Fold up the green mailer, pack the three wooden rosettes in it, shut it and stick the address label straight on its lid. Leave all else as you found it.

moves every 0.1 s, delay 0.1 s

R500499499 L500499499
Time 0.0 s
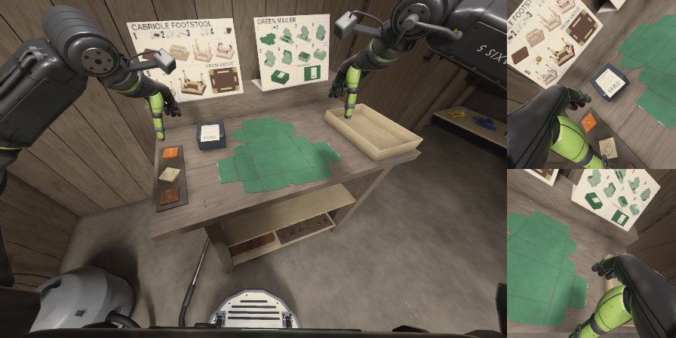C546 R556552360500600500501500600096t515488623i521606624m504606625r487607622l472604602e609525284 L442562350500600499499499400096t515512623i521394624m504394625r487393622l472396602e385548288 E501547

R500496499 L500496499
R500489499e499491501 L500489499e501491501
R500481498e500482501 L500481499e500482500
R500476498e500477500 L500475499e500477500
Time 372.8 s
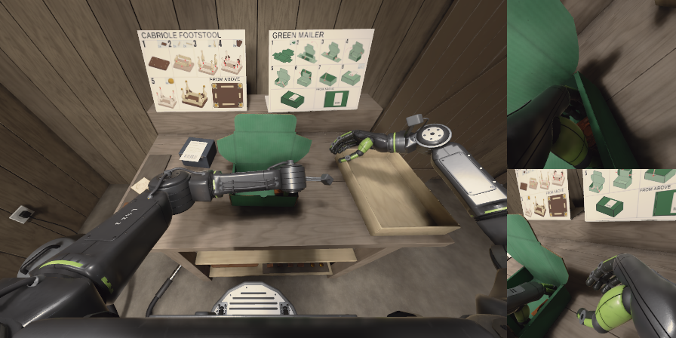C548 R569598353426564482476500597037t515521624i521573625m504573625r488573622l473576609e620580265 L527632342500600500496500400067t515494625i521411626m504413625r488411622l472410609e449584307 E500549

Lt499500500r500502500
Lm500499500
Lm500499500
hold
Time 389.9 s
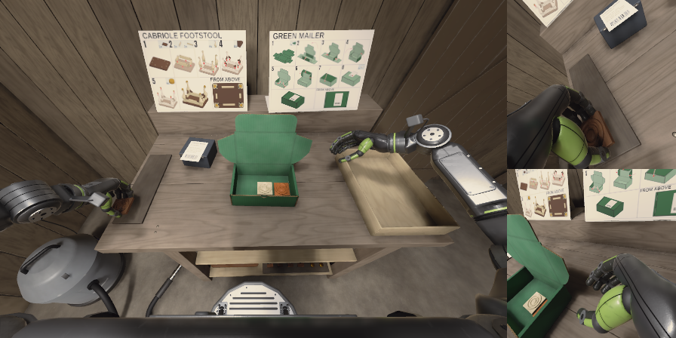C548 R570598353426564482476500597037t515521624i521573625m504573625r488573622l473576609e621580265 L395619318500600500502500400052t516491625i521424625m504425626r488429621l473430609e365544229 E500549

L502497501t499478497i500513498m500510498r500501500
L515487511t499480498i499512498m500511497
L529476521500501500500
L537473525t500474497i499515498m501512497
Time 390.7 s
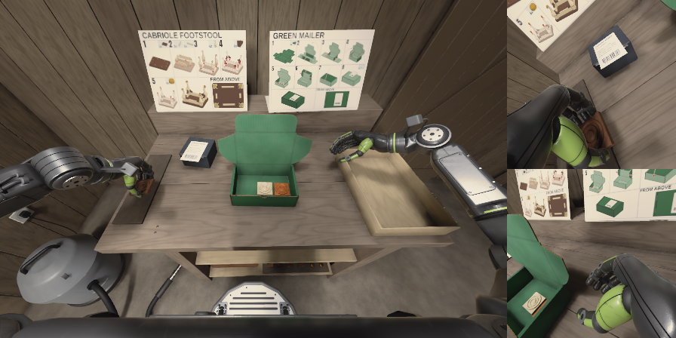C548 R570598353426564482476500597037t515521624i521573625m504573625r488573622l473576609e621580265 L418608330500600499500499400052t515492624i521425626m504425626r488429621l473430609e367558251 E500549

L553499507501502500500t502465493i499518495e518519549
L553498507t501467494i499517496m500513496
L553499507500501500500t501469495i500516497
L553499507t501471496
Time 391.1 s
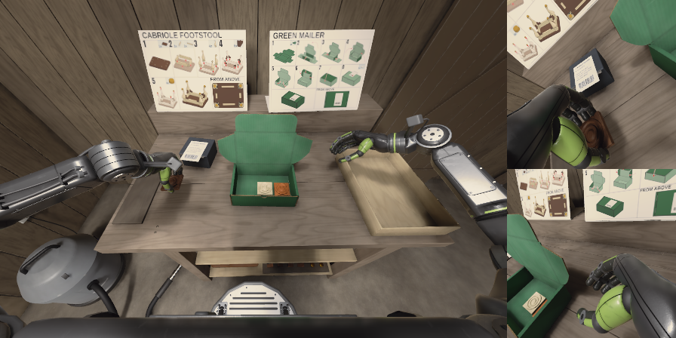C548 R570598353426564482476500597037t515521624i521573625m504573625r488573622l473576609e621580265 L441607334500600500498500400052t515492624i521425625m504425626r487429622l473430609e376567273 E500549

L553499508500501500500i500515497m500512496
L553499507t501472496
L553500505
L552502504e545507535
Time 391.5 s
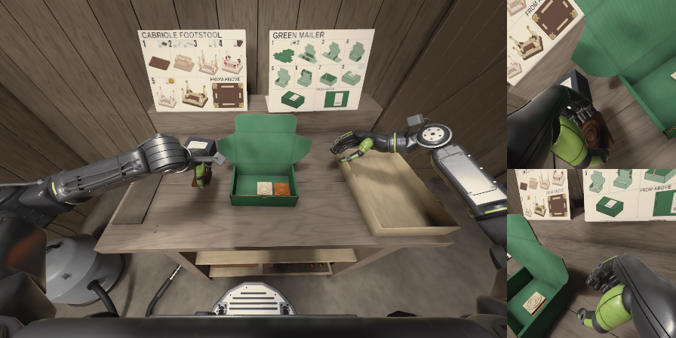C548 R570598353426564482476500597037t515521624i521573625m504573625r488573622l473576609e621580264 L465607337499600500497500400052t515492624i521425625m504425626r487430622l473430609e394574292 E500549

L552502504t500470495
L552502504
L549503504500501499500
L532510508t500469495i499516496m501513496
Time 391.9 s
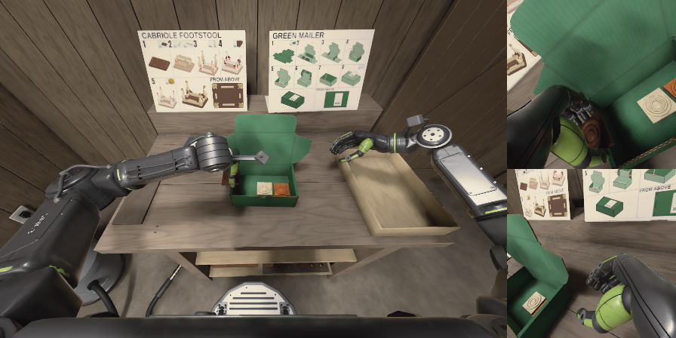C548 R570598353426564482476500597037t515521624i521573625m504573625r488573622l473576609e621580264 L488609340499600500496500400052t516492624i521425625m503425626r487430622l473430609e415577304 E500549

L513519510
L502529507e503511497
L499535502e500514494
L498535499t500467495i500517497e500515493
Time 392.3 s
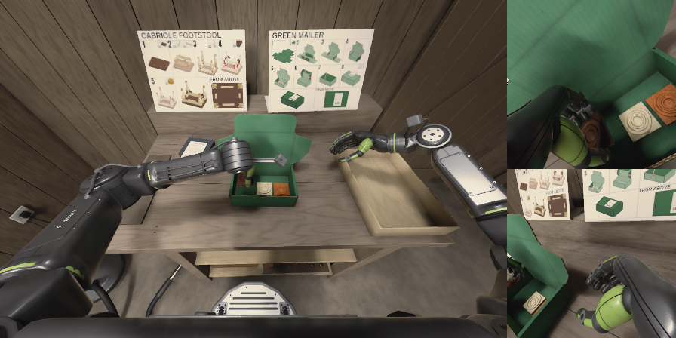C548 R569598353426564482476500597037t515521624i521573625m504573625r488573622l473576609e620580264 L494619343500600500496500400052t516492624i521425625m504425626r487430622l473430609e418581303 E500549

L499531499t500467494
L499524499
L499517499t500475497i499513498m500510497
L499509499t500491500i500504499m500504499r500501500
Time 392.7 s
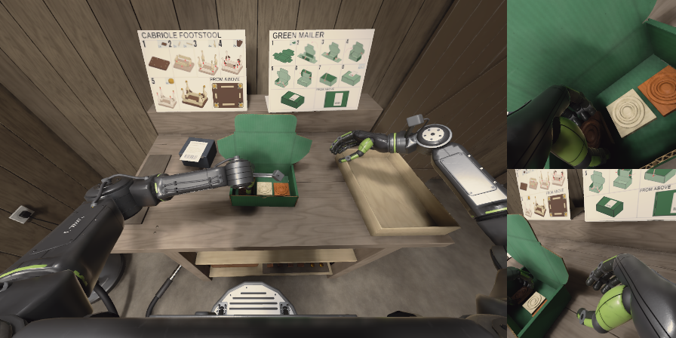C548 R569598353426564482476500597037t515521624i521573625m504573625r488573622l473576609e621580264 L494631343500600500496500400052t516492624i521425626m504425626r487430621l473430609e418586301 E500549

Lt500501500i500499500m500499500r500498501l500499500
Lt499503500i500497500m500496500r500496501l500496500
Lt500504500i500495500m500494500r500494501l500494500
L498504498t499506500i500487500m500487500r500481501l500484500
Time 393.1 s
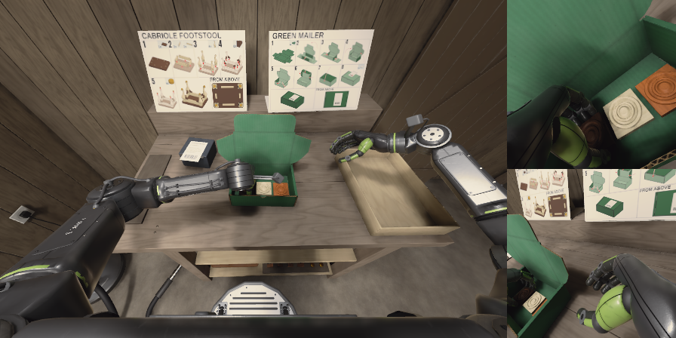C548 R569598353426564482476500597037t515521624i521573625m504573625r488573622l473576609e620580265 L495632344500600501496501400058t516496624i521423626m504423626r488430620l473427609e418587301 E500549

Lt499503500i500490500m500490500r500478501
Lt499497500m500493500r500482499
Lt499496500m500495500r500496500l501498500
Lt500495500i500501500m500498500r500503500l500497499
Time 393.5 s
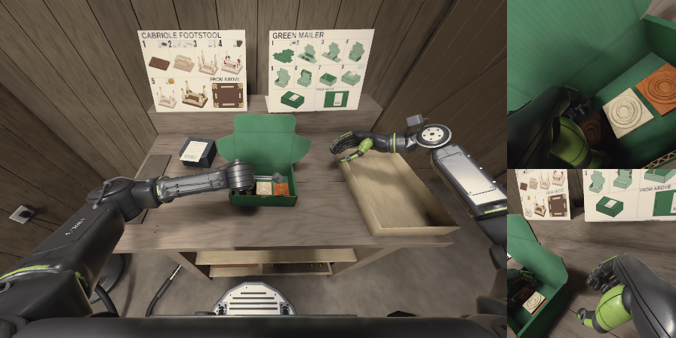C548 R569598353426564482476500597037t515521624i521573625m504573625r488573622l473576609e620580265 L495632344500600500496500400069t515497624i521412626m504414625r488407621l473413609e418587301 E500549

Lt500490500i500505500m500501500
Lt500486500i500507500m500503500
Lt500487500m500502500
R497500502500500501500 Lt500491500i500502500m500501500
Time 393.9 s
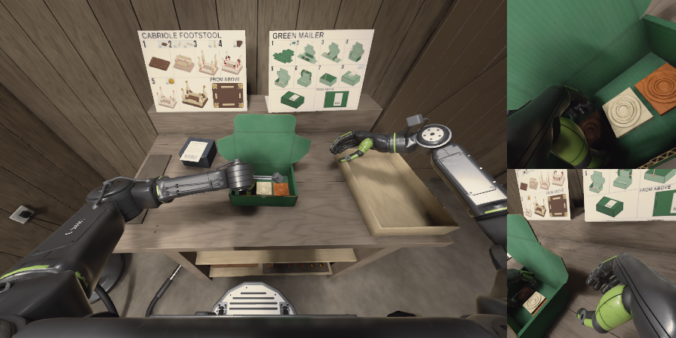C548 R569598353426564482476500597037t515521624i521573625m504573625r488573622l473576609e620580265 L495632344500600500496500400062t515492624i521416626m504415625r488411621l473413610e418587301 E500549

R489504517498497507500 L498501499t500498500i500498500m500497500r500498500l499495498
R480508533496495513500 Lt500506500i500491500m500492500r500495500l499493498
R474509540495494515500 L498500500t500513500i500488500m500489500r500492500l500493498
R475509538495494514500 L498499500t500514500i500490500l499493497
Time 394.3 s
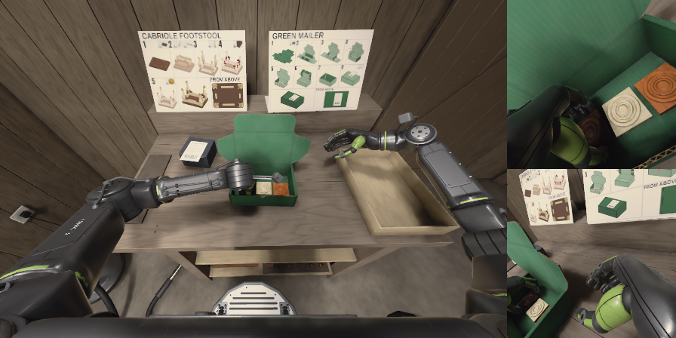C548 R564600363419553475471500596037t515521624i521573625m504573625r488573622l473576609e608586280 L494632344500600500496500400066t515491625i521411626m504410625r488408621l473410609e418587301 E500549

R483505523497496510500 L498498498t500512499m500494500l499494498
R493501506 L499497498t500504499m500496500
L500502498t499500500m500497500l500499500
R500499497 L500508498t500498500l500499500
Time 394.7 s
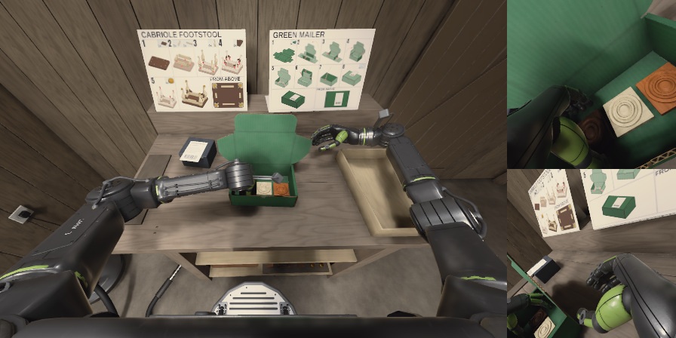C548 R558602371414542469466500594037t515521624i521573625m504573625r488573622l473576609e601586288 L495632343500600500496500400086t515504624i521404626m504403625r488403621l472403606e418587300 E500549

R489500498 L499509498m500500501
R476501499
R469502500 L498509498t501498501m501501501
R469502499
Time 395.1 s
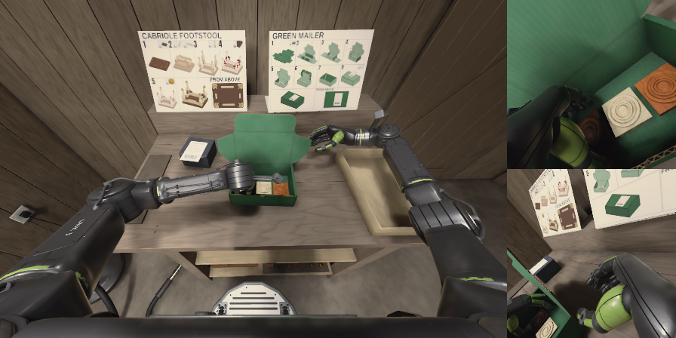C548 R552603371414542470467500594037t515521624i521573625m504573625r488573622l473576609e599589288 L495633344501600501496501400086t514505624i521404626m503403625r488403621l472403606e418587301 E500549

R477501491500502500500 Lt501497501
R489500482501504500500e516508478 Lt501496501
R495500475500509500500
R493499472500514500500 Lm501501501
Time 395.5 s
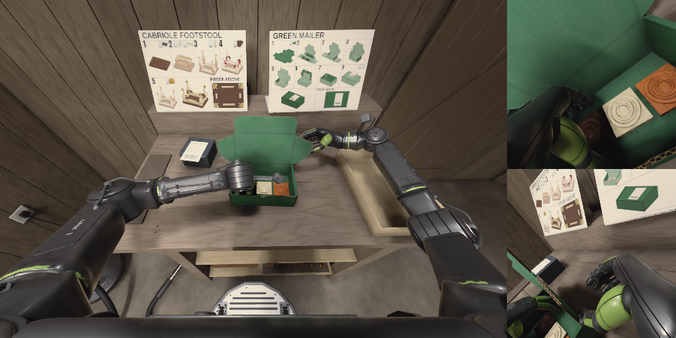C548 R544604366413542474471500596036t515522624i521573625m504573625r488573622l473576609e605592279 L495633344501600501496501400086t514505624i521404626m504403625r488403621l472403606e418587301 E500549

R488499474500516500500t501497500 Li500499500
R483499479500516500500 Lt501494501i500501500m501502500
R477499485500513501500t502495501 Lt501489501i500504500m500503500
R473498491500509501500t503499501i500497500m500497500r500496500l500496500 Lt502484502i500507501m500505500
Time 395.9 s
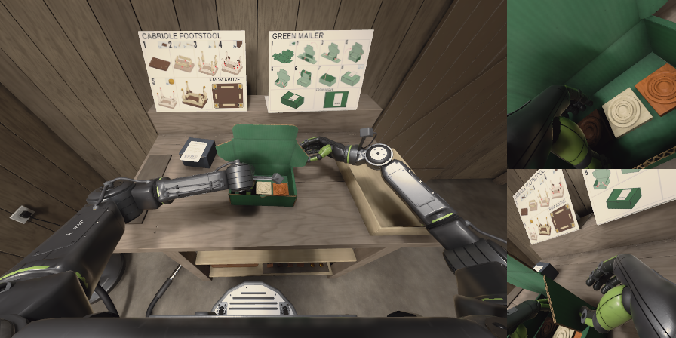C548 R539604357410543495494500600034t513524623i521573625m504573625r488573622l473576609e614592266 L495633344500600501496501400086t514504624i521404626m504403625r488403621l472403606e418587301 E500549

R476498496500505501500t502504500i500496500m500498500
R483498499t503519496i500490498m500495499r500495500l500494500 Lt502488501i500502500m501505500
R486499501t504531490i500484496m500492498 Lt502489501i500501500
R486499502t506538482i499478493m500489496r500493498 Lt501491501m501503501
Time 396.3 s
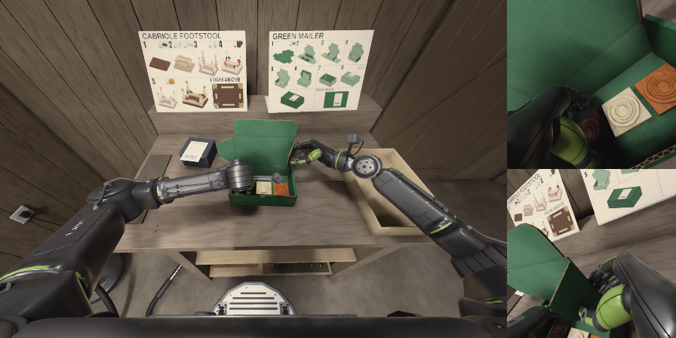C548 R531603356409542501501500600023t515532623i521568625m504570625r488569622l473570609e613592267 L495633344501600500496500400082t514503624i521407626m503404625r488403621l472403606e418587301 E500549

R486499503t504527486m500491496r500491497 Lt501493501i499500500m501501501
R486499504t503520490i499480493m500489497r500491497l500495500 Lt502494501i500499500
R486499505t503517492m500490498l500494500 Lt501496501
R485500505i500481493m500490498 Li501498500
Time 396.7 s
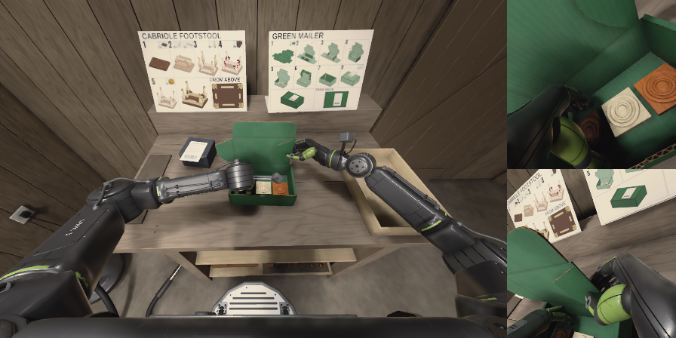C548 R527603358409542502502499600000t515547618i520561623m504563623r487564621l473566609e610593270 L494633344500600501497501400082t513503624i520407626m502404625r488403621l472403606e417587301 E500549

R487501503t504520490i500480493m500489497r501493498l500496500 Lt502498500m502500500
Rt504521489i500480492l500497500
Rm501488496l500497500
Rt504519491i501482493m501490496
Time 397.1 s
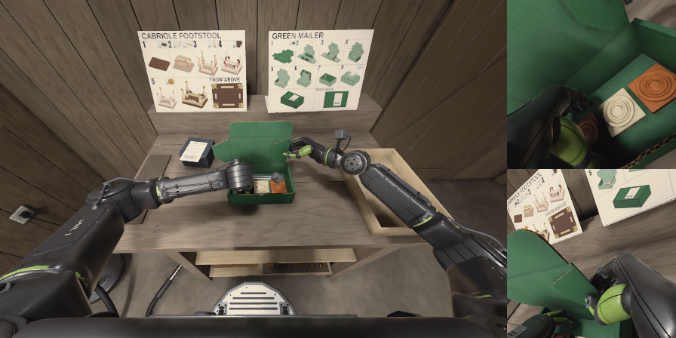C548 R525603360409542502502499600000t514546619i518559624m503561624r488563621l473561609e609594271 L494633344500600501497501400083t511503624i521405626m503405625r488403621l472403606e417587301 E500549

R496501496t502508497i502492498m501496499r500498499l500501500
R501501495t500499500i501501500m500501500r500501500l500502500 Lt504499501
R504501494t500498500i500503500m500503500r500503500l500505500 Li500499500
R507501495t500496500i499505500m499504499r500504500l500506500
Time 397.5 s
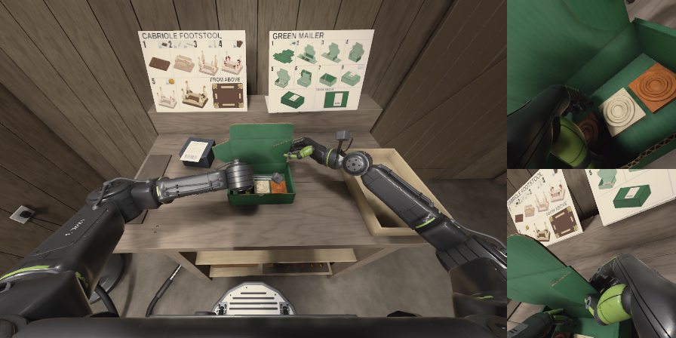C548 R527603358409542501501499600005t514543620i519562624m504565625r488567621l472563609e611594270 L495633344500600501496501400083t512502624i521405626m504405625r488403621l472403606e418587301 E500549

R510501495t501484502i500510500m500509499r500507500l500513500
R512501495t501479504i501511500m500509500r500509500
R511500495t502478504i502511500m501508500r500508500
R510499496t501490502i502507500r500501500e508494494
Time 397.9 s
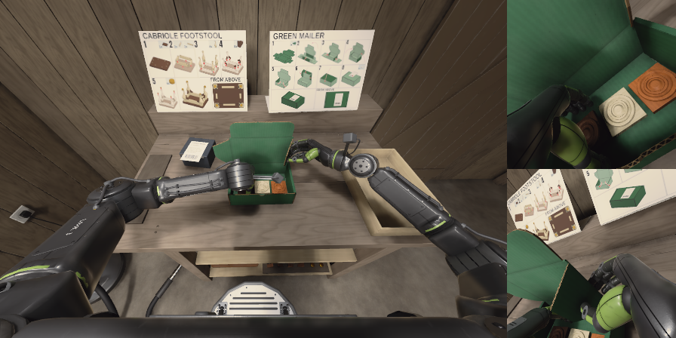C548 R531603356409542501501500600039t515523623i520576625m504576625r488577621l472575609e613592267 L495633344500600500496500400083t512502624i521404626m504405625r488403621l472403606e418587301 E500549

R514500498t500498501i502504500r500497500
R519500500500498500500t500504500m500502500r500496500
R519500504500494500500t501515498i500493500m500497500
R514499507500490500500t502527492i499485498m500493499
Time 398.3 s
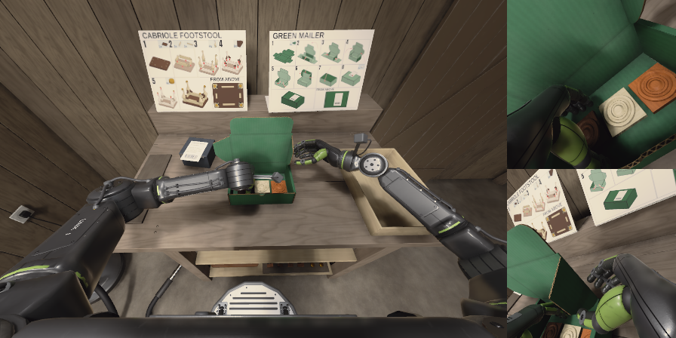C548 R538603357409542497497500600039t515524624i522578625m504578625r488574621l472575609e615591265 L494633344500600500496500400083t512502624i521404626m504405625r488403621l472403606e418587302 E500549

R507498506500492500500t500496501i500496501m500496501
Ri500501501m500498501
Rt499483504
hold
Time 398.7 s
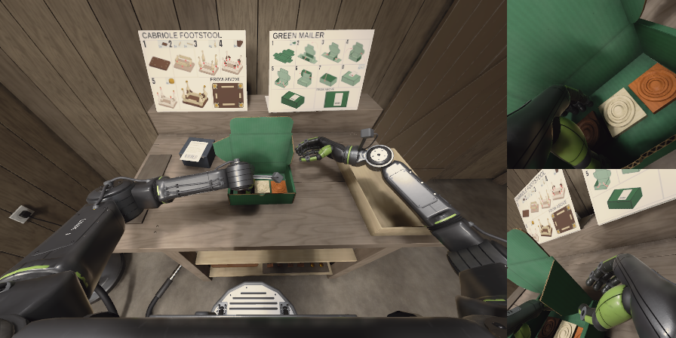C548 R540603358410542490489500599036t515523625i521573625m504573625r488574621l472575609e613592268 L495633344500600500496500400083t512503624i521404626m503405624r488403621l472403606e418587301 E500549

R500500499 L500508497
L500498497
R500499499500500499500t500505500i500496500m500496500r500497500l500496500 L500485497t503496501i500501500m501501501r500507500l500506502e500491504
R508498491501502494500t500507500i500495500m500495500r500496500l500495500 L499469498t502483501i500508501m500506501e500485507
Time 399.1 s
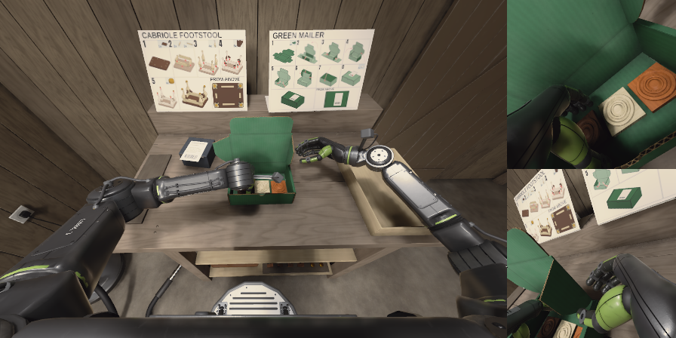C548 R541603357410542490490500599036t515522625i521572625m504572625r488573621l472575609e613592267 L495630343500600500496500400082t514501625i521405626m504405625r488405621l472405607e418585301 E500549

R518497479501504487500i500495500m500495500r500496500l500495500 L497461497t502472499i499515500m500509500e499482508
R521497472501504484500i500499500m500499500r500495500l500496500 L494459493t500498499i500504499r500507500l500507500
R517497472501504483500t501512497i500494499m500497499 L488458490t499496499i500505499m500512500r500512500l499509500
R504501472501503483500t500503499i500498500m500499500 L476467490500500496500t499499499i500509499m500512500r500512500l499509499
